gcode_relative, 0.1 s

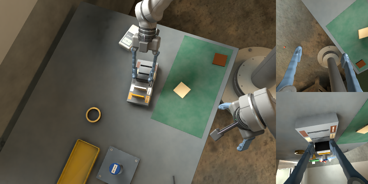R 718 -46 52, 38 59 -71, -84 54 -1, 48. L 504 260 155, 0 0 -100, 0 -100 0, 124. Camera 724 305 962, 4 -31 -95, -94 31 -14

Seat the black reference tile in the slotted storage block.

T1 G91 G1 X0.0 Y0.0 Z0.0 A0.0 B0.0 C0.0 S59.9
